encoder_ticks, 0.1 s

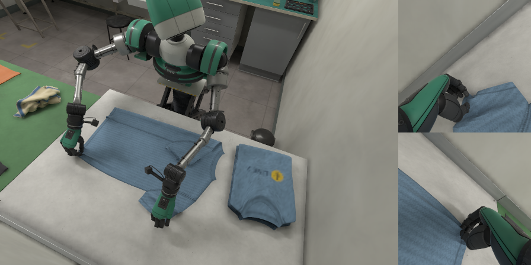R joints 76 53 -76 90 -129 55 -137, 630 -252 16, 1 -1 -100, 100 4 1, 0, tips 17 47 121, 20 61 126, 4 58 125, -13 53 121, -28 55 109. L joints 64 19 -26 56 27 -65 11, 732 250 34, 2 -1 -100, -100 0 -2, 16, tips 12 -36 122, 21 -63 124, 2 -71 125, -13 -75 122, -28 -75 109. Torso joints 208. Base. Camera 858 404 856, -56 -16 -81, -38 92 7
2911,2652,1181,3072,577,2669,488,0,17,47,121,20,61,126,4,58,125,-13,53,121,-28,55,109,2774,2267,1747,2684,2355,1308,2168,16,12,-36,122,21,-63,124,2,-71,125,-13,-75,122,-28,-75,109,208,0,0,2048

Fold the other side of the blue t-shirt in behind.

2910,2652,1180,3071,577,2668,488,0,19,69,108,20,41,117,4,49,121,-13,53,121,-28,55,109,2770,2270,1748,2696,2355,1300,2171,45,14,-16,124,21,-76,125,3,-78,125,-13,-79,122,-27,-81,109,208,0,0,2048
